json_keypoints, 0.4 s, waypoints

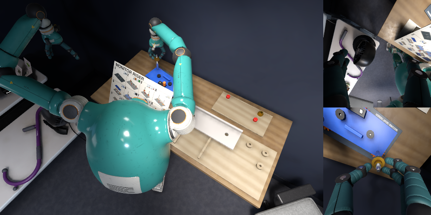R 605 -36 1012, 0 0 -100, 3 100 0, 26, tips 0 -21 145, 12 26 148, -12 18 146. L 332 410 1217, -1 -1 -100, 0 -100 1, 126, tips 0 75 145, 12 -74 147, -12 -74 147. Base. Camera -335 -225 1876, 53 10 -84, 14 -99 -3
{"right": {"points": [605.6, -35.8, 1131.8, 604.4, -58.9, 1011.8, 606.0, -12.7, 1011.8], "thumb": [0.0, -21.2, 145.3], "index": [11.5, 26.0, 148.0], "middle": [-11.5, 18.3, 145.8]}, "left": {"points": [332.5, 410.7, 1337.0, 331.6, 336.9, 1217.4, 331.7, 482.9, 1216.5], "thumb": [0.0, 75.1, 145.4], "index": [11.5, -74.0, 146.6], "middle": [-11.5, -74.0, 146.6]}, "base": [0.0, 0.0, 0.000]}

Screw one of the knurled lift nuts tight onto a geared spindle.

{"right": {"points": [606.5, -34.4, 1131.1, 623.3, -49.1, 1011.1, 589.0, -20.3, 1011.1], "thumb": [0.0, -21.5, 145.6], "index": [11.5, 20.3, 146.8], "middle": [-11.5, 20.0, 146.7]}, "left": {"points": [332.0, 410.9, 1336.1, 331.0, 337.1, 1216.5, 331.1, 483.2, 1215.6]}, "base": [0.1, 0.0, 0.000]}
